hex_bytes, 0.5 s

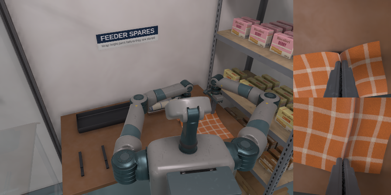R 426 985 1224, 0 100 1, -28 -1 96, 2. L 216 985 1163, 0 100 0, -28 0 96, 2. Base. Camera 1024, -3 57 82, 100 4 0

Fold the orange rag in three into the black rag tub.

7F875B2A47077FF801F9C8027542A36FA80B802F9C800800800
